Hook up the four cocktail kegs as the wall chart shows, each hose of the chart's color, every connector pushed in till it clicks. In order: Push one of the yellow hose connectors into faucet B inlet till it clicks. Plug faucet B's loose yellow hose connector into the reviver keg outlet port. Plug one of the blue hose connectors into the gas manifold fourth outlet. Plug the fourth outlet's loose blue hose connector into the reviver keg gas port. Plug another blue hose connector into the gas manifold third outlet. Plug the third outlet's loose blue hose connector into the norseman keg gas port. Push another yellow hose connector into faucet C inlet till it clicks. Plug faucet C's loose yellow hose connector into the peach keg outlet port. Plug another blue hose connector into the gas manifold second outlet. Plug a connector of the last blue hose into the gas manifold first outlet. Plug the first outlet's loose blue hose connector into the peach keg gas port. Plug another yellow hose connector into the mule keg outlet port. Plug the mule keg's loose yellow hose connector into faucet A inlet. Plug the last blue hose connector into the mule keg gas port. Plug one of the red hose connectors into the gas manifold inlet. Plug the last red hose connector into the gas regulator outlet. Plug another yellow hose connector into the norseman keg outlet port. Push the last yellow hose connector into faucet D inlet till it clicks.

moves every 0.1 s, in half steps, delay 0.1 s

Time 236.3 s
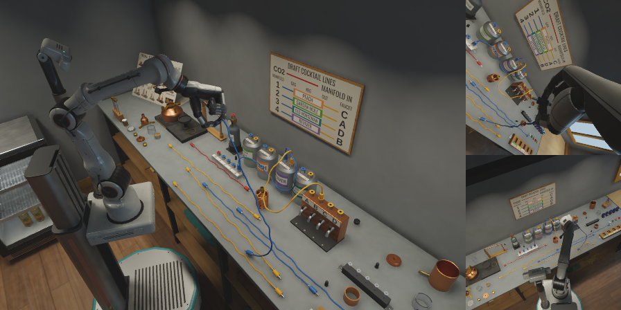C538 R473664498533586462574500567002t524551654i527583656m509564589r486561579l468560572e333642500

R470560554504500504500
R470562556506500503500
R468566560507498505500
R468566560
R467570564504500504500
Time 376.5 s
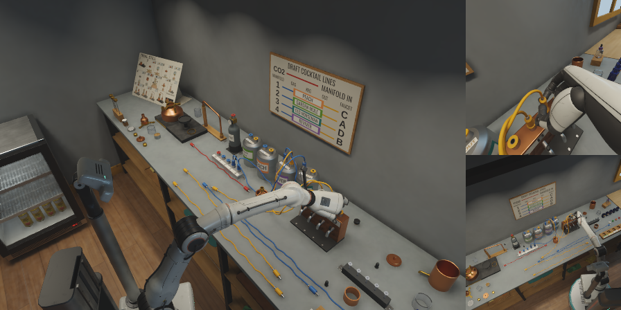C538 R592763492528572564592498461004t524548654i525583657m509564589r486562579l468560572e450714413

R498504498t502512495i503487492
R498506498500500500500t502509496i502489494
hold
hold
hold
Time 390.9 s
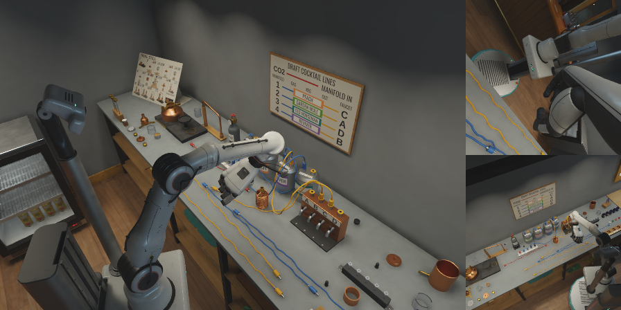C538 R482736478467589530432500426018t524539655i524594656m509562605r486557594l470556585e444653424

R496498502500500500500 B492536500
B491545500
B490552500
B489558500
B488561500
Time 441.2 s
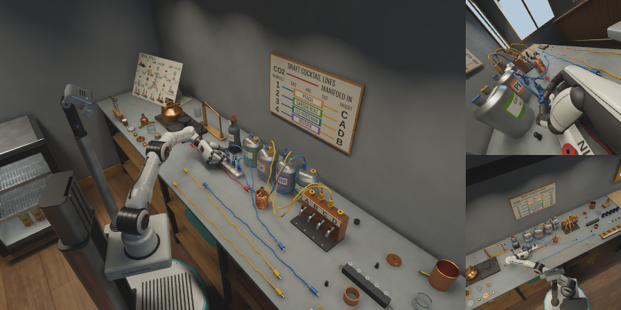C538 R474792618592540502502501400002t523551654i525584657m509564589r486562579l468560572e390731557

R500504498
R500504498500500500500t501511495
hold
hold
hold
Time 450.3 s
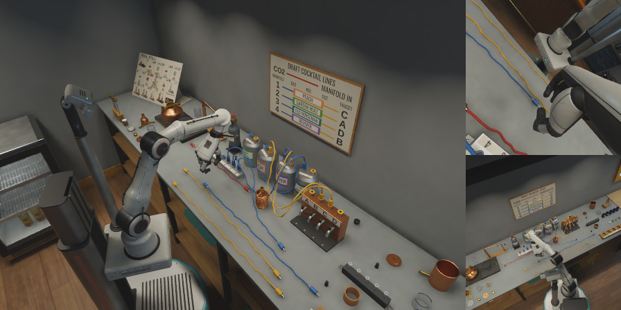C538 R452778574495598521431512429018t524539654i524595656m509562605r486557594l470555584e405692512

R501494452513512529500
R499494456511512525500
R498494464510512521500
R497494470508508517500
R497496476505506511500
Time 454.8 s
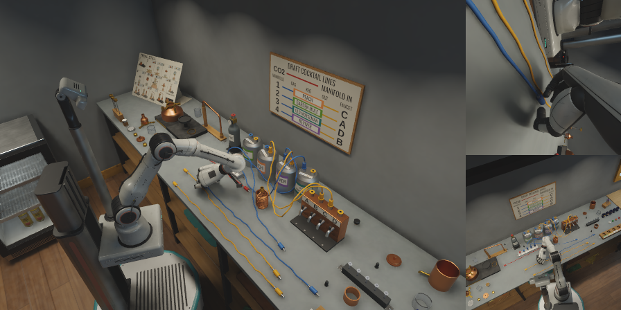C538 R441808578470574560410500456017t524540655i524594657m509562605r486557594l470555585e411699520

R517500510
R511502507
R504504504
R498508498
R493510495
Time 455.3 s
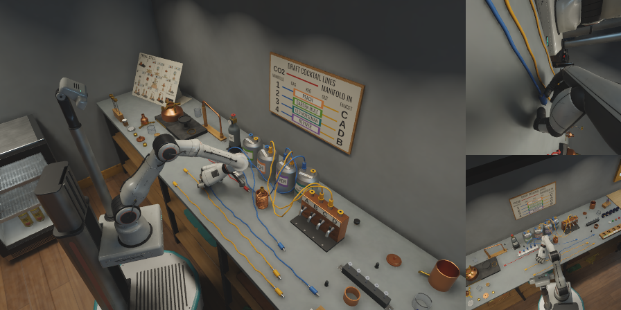C538 R443809580471575560410500456017t524540655i524594657m509562605r486557594l470555585e413701521

hold
hold
hold
Rt501506500i500495500
R497502494
R498500496
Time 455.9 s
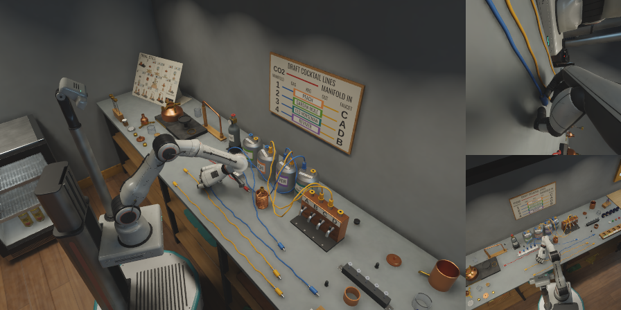C538 R443810580471575560410500456011t524544655i524591657m509562605r486557594l470555585e413701521

R500500498i501495500
R500500498i500495500
Rt500502500i500495500
Rt500503500i501495500
Rt500503500i501494500
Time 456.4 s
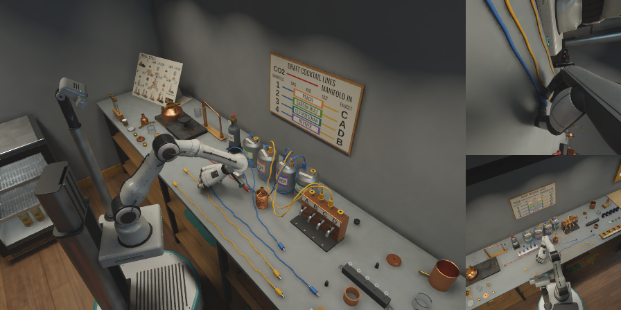C538 R443810580471575560410500456006t524547655i525586657m509562605r486557594l470555585e413701521

Rt500503500
Rt501503498i501495498m500500499r500500499l500500499
R500498498t502513493i503487492m500500496r500500496l501501497
R498480498t503521489i504479487m500500495l501501496
R496456500t502521489m500500495r500500496l501501496
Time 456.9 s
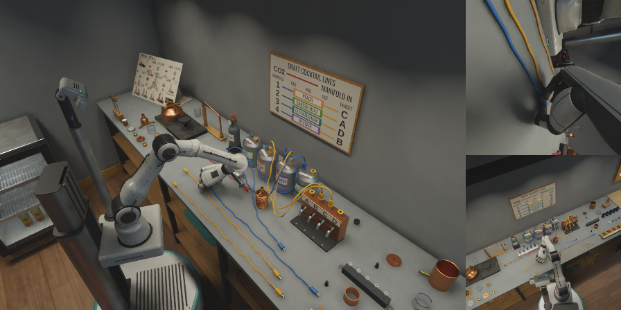C538 R443808580471575560410500456002t525549654i528583656m509562601r486557591l470556582e412700521

R492442501t502517492i501482490m500500495r500500496l501501496
R487442506t502512495i497486493m500500496r500500496
R466454524504496504500m500500496r500501496l500501497
R445466544506492503500t504514494i501484491m500500496r500501496l500501497
R441476565497488494500t504517492i503482490m500500496r499501496l500501497
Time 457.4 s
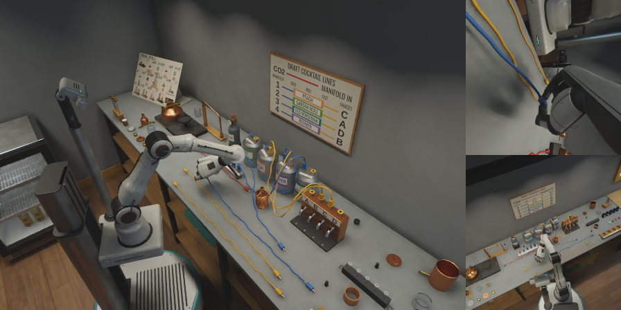C538 R436795585469573561411500454002t524549654i526583657m509562594r486558585l470558576e405695520

R446474578490482483500m500500496r499501496l500501497
R455470582487480477500m500501497l500501497
R464470574485482476500t502515493i501485492m500501497r500502497
R468470572485482476500t502518492i501482490m500502498
R470472570483480476500t503520490i503480488r500502499
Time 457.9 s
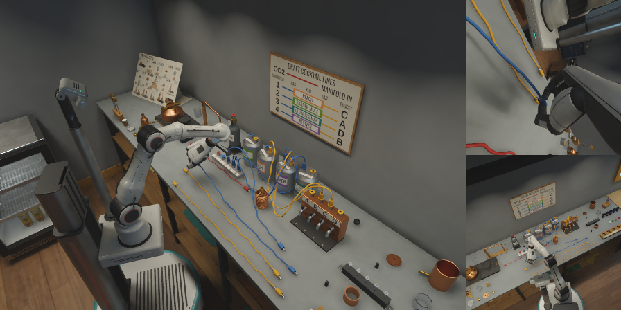C538 R425789606475586545422510438003t525549655i525583657m509563589r486560580l469559572e395694531

R471472568485482476500t503523488i504479487r499502499
R471472568485484476500t503524487i505478486
R471472568485482474500
R473474565485482476500
R491484541488486479500
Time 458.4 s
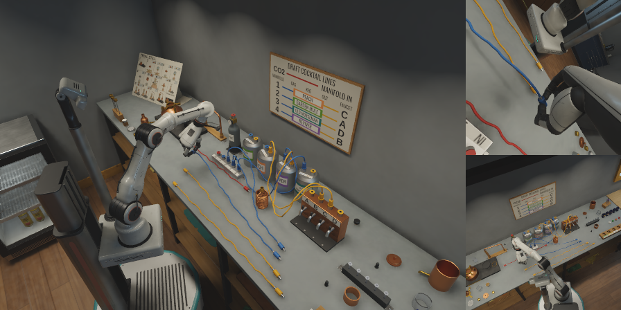C538 R418782624490596527438516423003t526549655i525583656m509564588r485561579l469559572e389700546

R511496513492490481500
R524500499492490479500
R524498501489488475500
R527500503487486473500
R530502503485484470500
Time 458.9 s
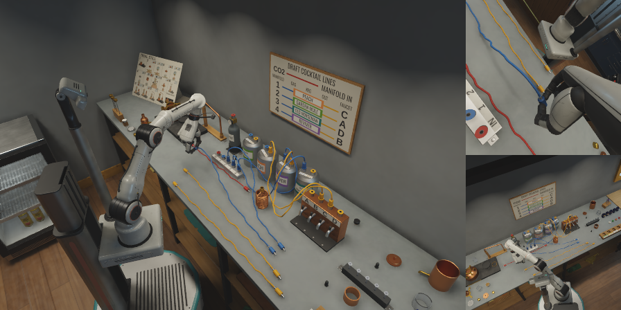C538 R425782626508598517451519415003t526549655i525583656m509564588r485561579l469559572e386705552

R534504500484484468500
R538506502484482468500
R540506501485482470500
R541506503484484468500
R537504504484484468500
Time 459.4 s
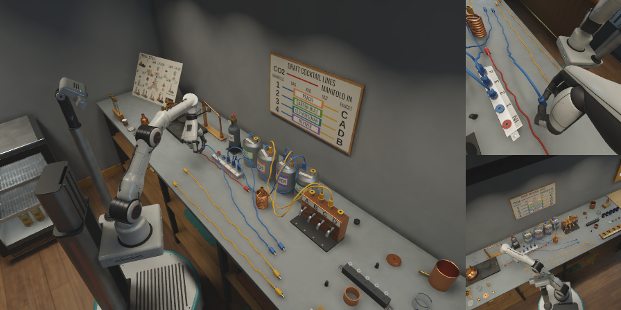C538 R437784626535594507471517406003t526549655i525583656m509564588r485561579l469559572e383710558

R528502503484484468500
R522500502484484468500
R514498500484484468500
R512498501484484468500
R510500501486484467500
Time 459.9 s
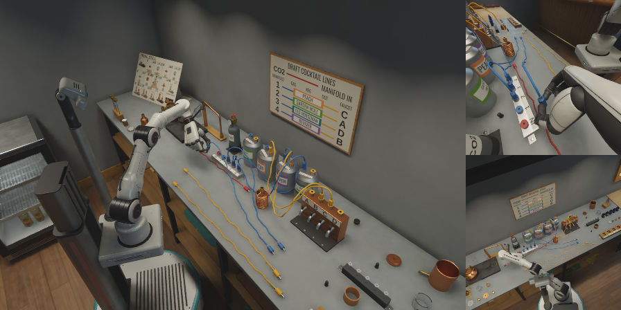C538 R445783627560580501490509401003t526549655i525583656m509564588r485561579l469559572e378712562

R512506501487486473500
R516512500489488477500
R522520500492492483500t501522488i504479488
R522522498495494489500t501518491i504483491l500500499
R516514496497498494500t500514493i501486493m500500499r500501499l500501499
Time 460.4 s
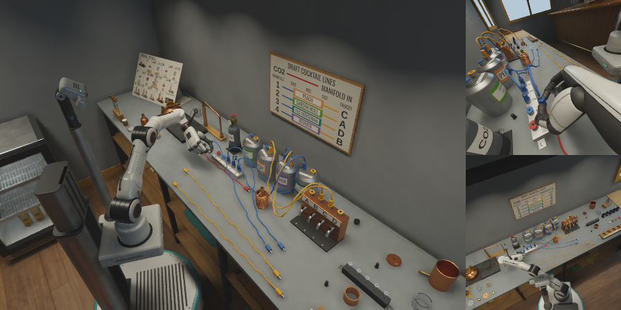C538 R450787628573568502502501400003t525550654i529583657m509564588r485561579l469559572e376714564

Rt501511495i499488494
Ri500488494
Rt502511495i502489495m500500501
Rl501499501
hold
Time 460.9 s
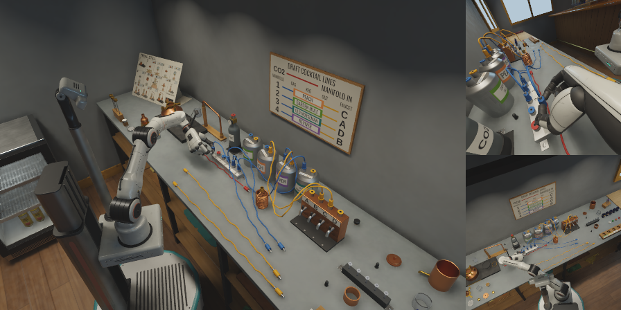C538 R451787628574567502502501400003t525549655i526583657m509564588r486562578l468560571e376715565

hold
R524502499497498492500
R550508498494498485500
R558514499494500485500t501512494i502488494r500500501
R548512501497500488500t501515493i502486492
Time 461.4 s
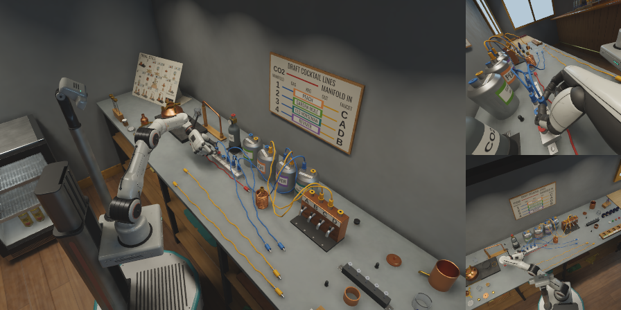C538 R460789628579561500502497400003t525549655i526583657m509564589r486562579l469559572e379719567

R532512498499500492500t502517492i503484491
R522514498i503484491r500500499
R510508497
Rt502513494i502487493m500500499l500501499
R498498498t501511495i502489495
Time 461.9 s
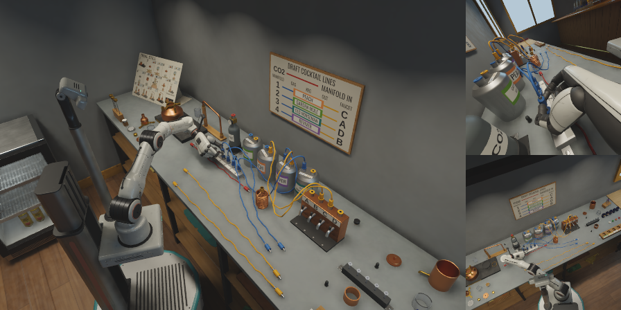C538 R466792628581558500502497400003t525549655i526583657m509564588r486561579l468560572e381723569

Rl501500500
Rm500500501
hold
R500502496500500502500
R502506496502500504500
R502508498502500504500
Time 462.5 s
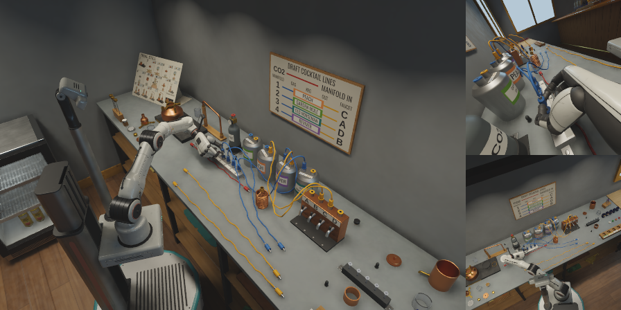C538 R466793628581559500502497400003t525549655i526583657m509564589r486561579l469560572e382723568

R500506498
R498506498
R500504498
R500502498
Ri502489494
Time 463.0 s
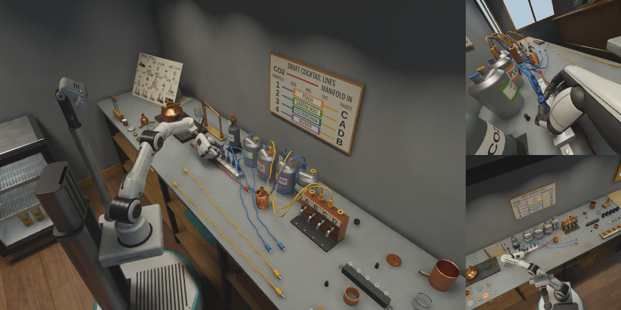C538 R466795628580560500502498400003t525549655i526583657m509564589r486561579l469560572e382723569

Rt502514493i503486492
Rt502512494i502489494
Rt502511495
hold
R500506498t502514493i503486493
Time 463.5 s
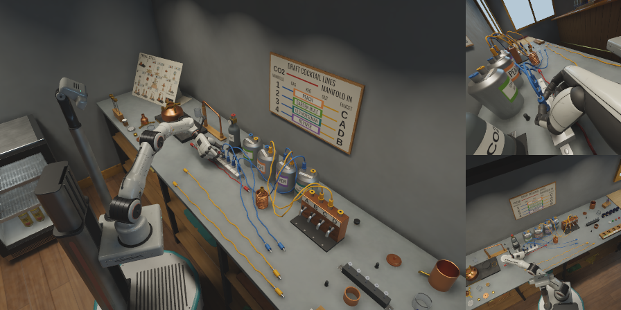C538 R466795628580560500502498400003t525549655i525583657m509564589r486561579l469560572e382723569

R500516498t502515493
R500520498t502517491i503484491
R500522498t501520490i503481489
R500510498t502524488i504478487
R500502498t502527486i505475485
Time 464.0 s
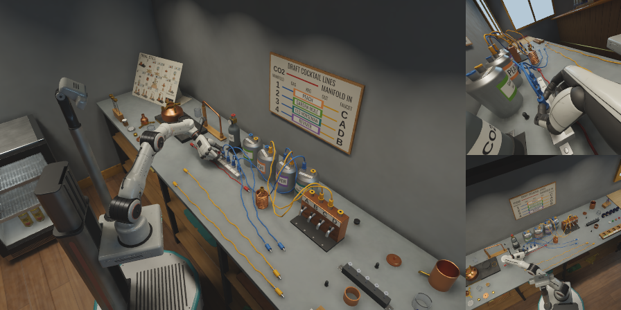C538 R466798628580560500502498400003t526549654i525583656m509564589r486561579l469560572e382725569

R502496498t503530483i506472483
R502496498t503532481i506471481
R502496498i506470480
hold
hold
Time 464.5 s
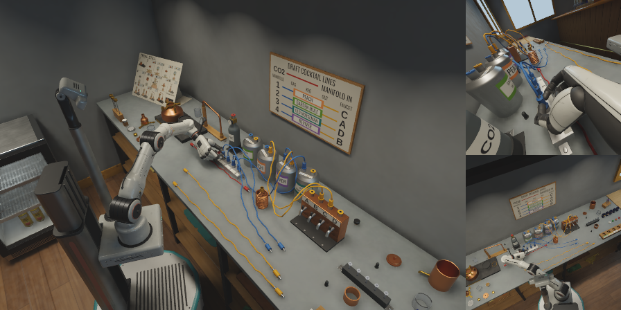C538 R466798628580560500502498400003t526549655i526583657m509564589r486561579l469560572e382724569

hold
Rt501517491i503484491
R500500498t500500499i500499500
R500498498498500500500t500499500i500501500
R500496500494500501500t500498500i500502500
R502492500t500498500i500502500
R504490498t500497500i500502500
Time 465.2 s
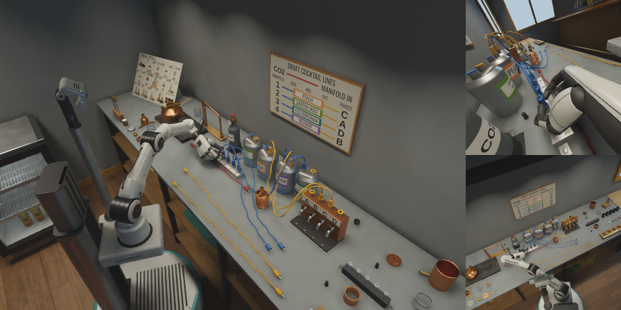C538 R466797628580561499502495400006t526547655i526586657m509564589r486561579l469560572e382726570

R506488495t499497500i499504500m500498506r500498505l501498505
R508492497m500497510l500498504
Rm500498511r500497509l501497508
Rm500500509r500499506l501499505
R498496498t499500500m500500503r500500505l501500504
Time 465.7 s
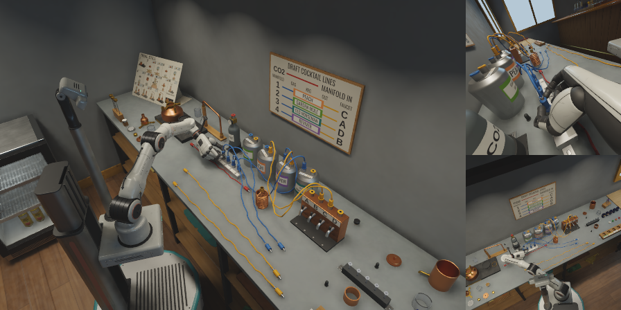C538 R467796628580561499502495400010t525544655i525590657m509561601r486558588l469556580e383725570

Rm500500503r500500503l500500502
Rm500501503r500500503l500500502
Rm500501503r500500503l500500502
Rt500505500i501494500r500499503l501499503
hold
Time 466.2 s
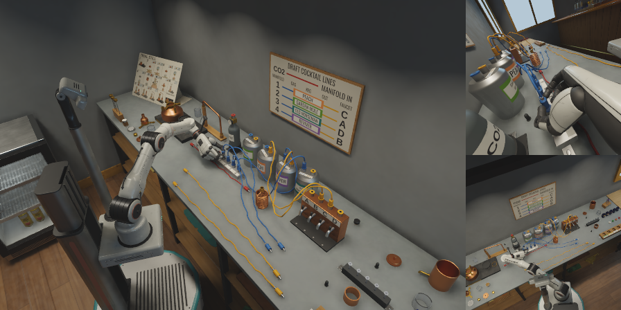C538 R467796628580560499502495400008t524546655i525588657m509562605r486558593l469556584e383725569

Ri501494500
Rt500498500i500499499
Rt501510494i502488493m500500498r500500498l500501498
Rt503523488i504477486m500499495r500500496l501500496
Rt504531482i506471481r500500496l501501496
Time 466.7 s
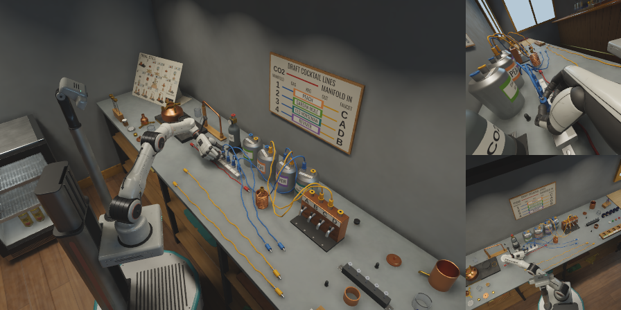C538 R467796628580560499502495400002t525549653i527582656m509562603r486557592l470556583e383725570

Rt504529484m500500495r500500496l501501496
R500496496t505530484i504472482m500500495r500500496l501501496
Rm500500496r500500496
Rm500500496r500501496l500501497
Rm500500496r499501496l500501497
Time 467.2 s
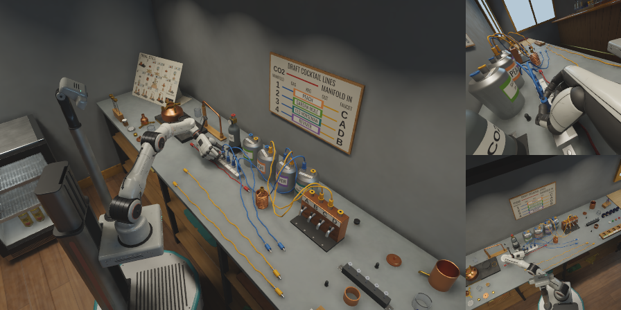C538 R467796628580560499502495400000t524550653i526582655m509561595r486558585l470557577e383725569

R500498498m500500496r499501496l500501497
Rm500501496r499501496l500501497
R498502498
R498508498m500502498r500502498l500501499
R496516498
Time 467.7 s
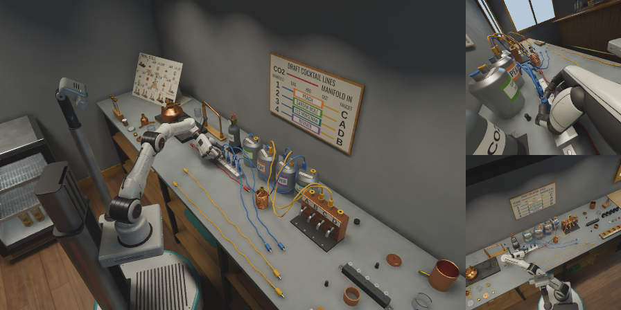C538 R467796628580560499502495400001t524550653i526582655m509563590r486559580l469559573e383726570

R496524496
R496530498
R496534500
R496530500
R496528502
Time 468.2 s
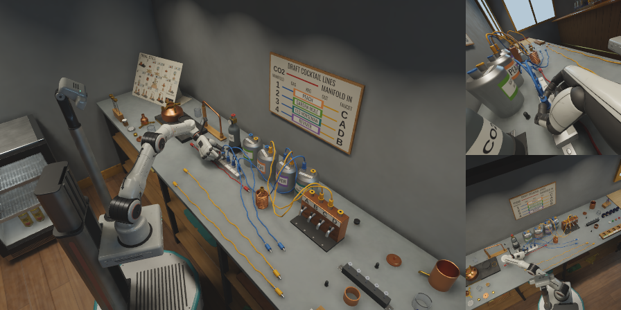C538 R468798628580560499502496400001t527551651i526582655m509564589r486560580l469559573e383727570

R494526501
R496526496
R495518494
R498502496
R498496496
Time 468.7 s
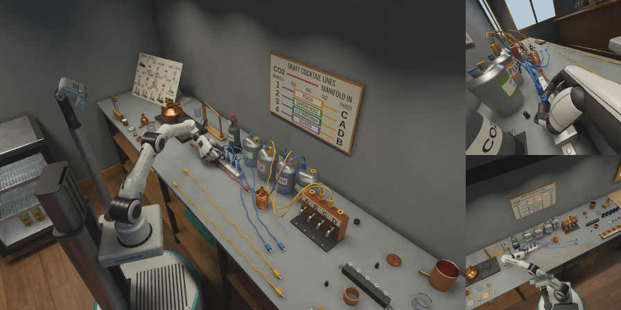C538 R468798628579561499503495400001t527551651i526583655m509564589r486560580l469559573e383727570

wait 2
R498498498t502522490i505477487r500501499
Rt501508497i502491496
Rt500499500i500499500r500499500
Rt500499500i500501500r500499500
R494498499t500499499i500501499
R488498499t500499499i500501499
